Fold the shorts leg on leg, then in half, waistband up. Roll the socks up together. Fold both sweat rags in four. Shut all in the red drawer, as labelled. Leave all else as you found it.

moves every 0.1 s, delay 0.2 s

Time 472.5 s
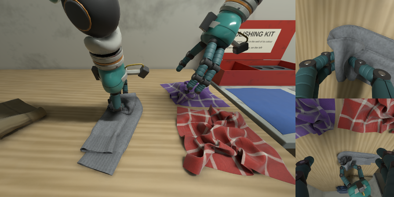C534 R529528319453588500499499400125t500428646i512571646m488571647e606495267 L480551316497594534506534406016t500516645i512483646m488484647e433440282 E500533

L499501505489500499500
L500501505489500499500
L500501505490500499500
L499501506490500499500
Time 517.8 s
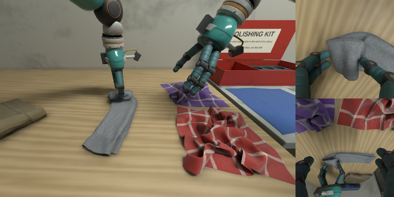C534 R526529319450587500500500400125t500428645i512570647m488570646e605496267 L475550337498600505532505406056t500538645i512464647m488464647e431455285 E500533

L498503503493498497500
L498504503492498497500
L499503502491498497500
L500503501491499497500
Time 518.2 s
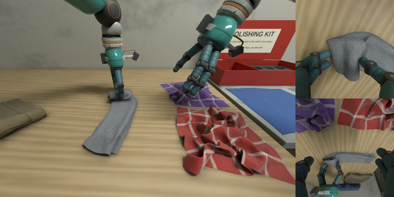C534 R526529319450587500500500400125t500428645i512570647m488570646e605496267 L474551338501600497534497406056t500538645i512464647m488464647e432459286 E500533

L499503501492500497500
L500503501492500497500
L500504501492500497500
L500504501492500497500
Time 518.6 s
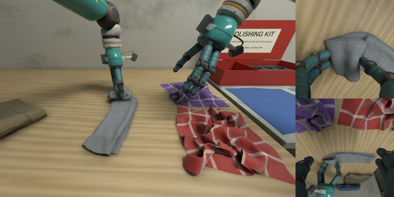C534 R526529319450587500500500400125t500428645i512570647m488570646e605496267 L474552338506599484535483408056t500538645i512464647m488464647e435466287 E500533

L499503500492500497500
L500502499494500497500
hold
hold
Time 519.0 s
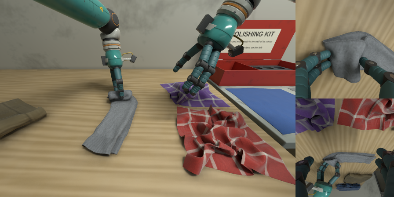C534 R526529319450587500500500400125t500428645i512570647m488570646e605496266 L474553338511595472534470411056t500538645i512464647m488464647e443475286 E500533

hold
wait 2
L500499500497500499500t500501500i500498500m500498500
L500498499496500499500t500505500i500494500m500495500
Li500495500
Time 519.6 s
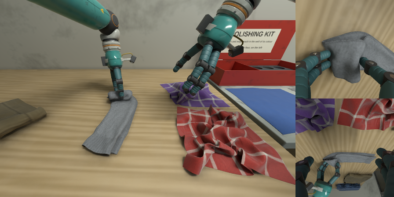C534 R526529319450587500500500400125t500428645i512570647m488570646e605496267 L474554338511595471534469411056t500538645i512464647m488464647e445477286 E500533

Li500496500
Lt500501500
hold
hold
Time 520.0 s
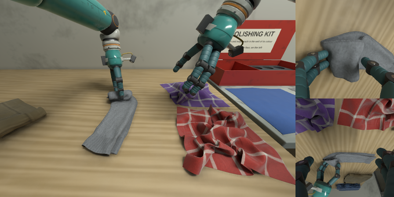C533 R525528321450587500500500400125t500428645i512570647m488570646e604495269 L473552339512594468534466412065t500542645i512459647m488460647e450481287 E500533

Lt500497500i500502500m500502500e513508496
Lt500489500i500511500m500511500
Lt500489500i500512500m500512500
Lt500495499i500504499m500504499
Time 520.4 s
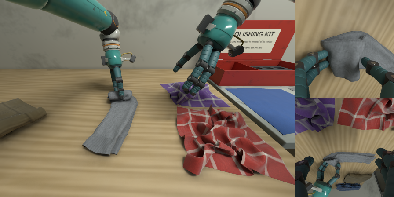C534 R526529319450587500500500400125t500428645i512570647m488570646e605496266 L474553338512594468533466412064t500541645i512459647m488460647e453482284 E500533

L500500500t500486497i500511498m500511498
Lt500478494i500516496m500516496
Lt500479494i500517496m500517496
Lt500487497i500512498m500512498
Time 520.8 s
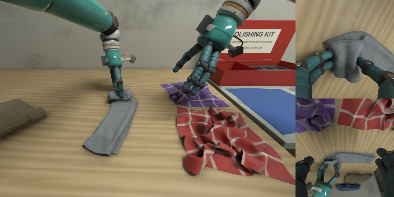C534 R526529319450587500500500400125t500428645i512570647m488570646e605496266 L474553337512594468533466412038t500527644i512471646m488472646e455483284 E500533

Lt500497501i500505500m500505500
Lt500502503i500501502m500501502
Lt500502502
Lt500502502i500500501m500500501
Lm500500501
